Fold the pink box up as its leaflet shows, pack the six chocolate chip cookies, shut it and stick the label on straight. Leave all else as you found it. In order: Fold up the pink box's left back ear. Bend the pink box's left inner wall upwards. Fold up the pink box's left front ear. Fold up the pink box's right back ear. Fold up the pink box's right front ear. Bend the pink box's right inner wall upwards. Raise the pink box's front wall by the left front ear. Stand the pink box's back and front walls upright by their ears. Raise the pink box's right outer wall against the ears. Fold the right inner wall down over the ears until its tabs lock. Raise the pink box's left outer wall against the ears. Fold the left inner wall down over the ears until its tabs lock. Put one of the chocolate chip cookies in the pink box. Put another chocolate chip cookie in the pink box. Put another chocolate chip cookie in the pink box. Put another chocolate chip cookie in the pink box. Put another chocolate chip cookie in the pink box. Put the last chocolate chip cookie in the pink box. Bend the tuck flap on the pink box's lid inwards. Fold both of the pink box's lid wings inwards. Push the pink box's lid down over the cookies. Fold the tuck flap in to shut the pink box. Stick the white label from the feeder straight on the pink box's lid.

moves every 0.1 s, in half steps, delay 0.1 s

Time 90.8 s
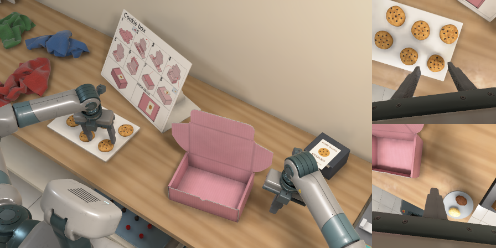C548 R556855480485598515591520464000e593811392 L415884573503599517598500481076e340808519

L502534499
hold
hold
L499498496500500500497
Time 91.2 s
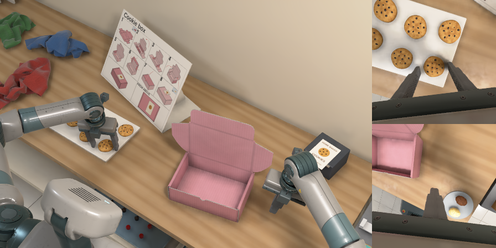C548 R556855480485598515591520464000e593811392 L416890573503598517598500481076e341810519

L499498498500500500496
L499498498500500500497
hold
L501498497500500500497
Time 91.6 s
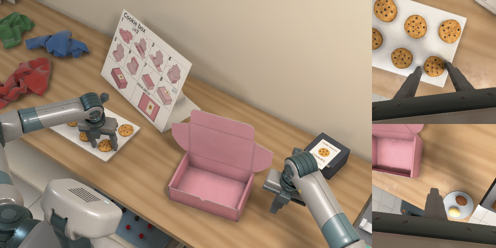C548 R556855480485598515591520464000e593811392 L416890573503598517598500481070e341810519

hold
L499498498500500500497
hold
L499498498500500500497
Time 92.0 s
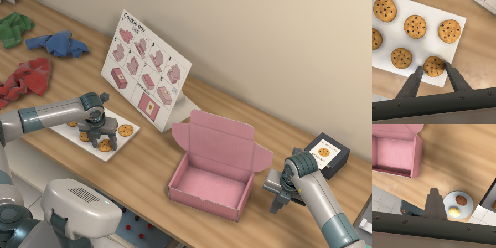C548 R556855480485598515591520464000e593811392 L416890573503599517598500481064e341810519

hold
L499498498500500500497
hold
L499498498500500500497
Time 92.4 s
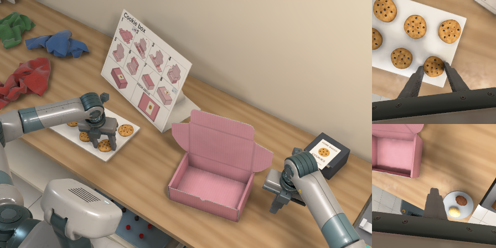C548 R556855480485598515591520464000e593811392 L416890573503599517598500481057e341810519

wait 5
L499498498
hold
hold
L499444496
L503392490e494454507
L522358473502502499500e497442510
L546372451500504500500e514450514
